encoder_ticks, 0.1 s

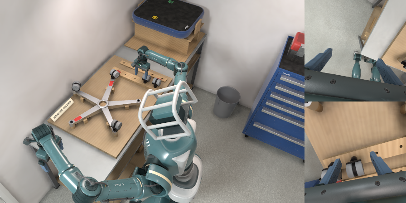R joints 90 84 -92 68 -84 89 -92, 391 -616 143, 2 10 -100, 97 -25 0, 71. L joints 132 37 -119 75 -59 98 -148, 508 261 368, 0 0 -100, 0 -100 0, 110. Torso joints 323. Base. Camera -53 697 1476, 17 -63 -76, -95 -31 5
3076,3003,1002,2824,1096,3057,1006,71,3553,2470,698,2903,1382,3161,362,110,323,0,0,2048

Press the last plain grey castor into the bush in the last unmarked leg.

3071,3017,1007,2793,1080,3058,936,71,3553,2470,698,2903,1382,3161,362,110,323,0,0,2048
